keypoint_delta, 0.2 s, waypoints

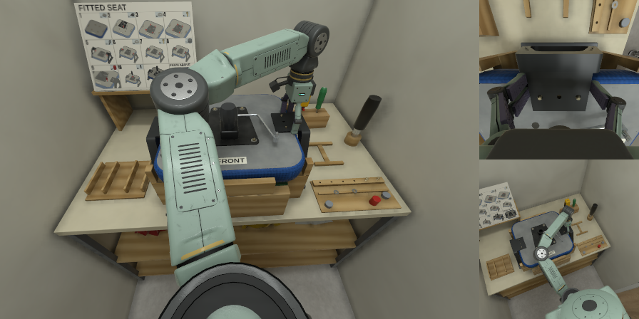R 171 395 548, -1 100 0, 6 0 -100, 104. Base. Head -4 47. Camera 1328, 0 73 68, 100 0 0

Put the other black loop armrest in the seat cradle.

R499501500501500516503500484 B500500500
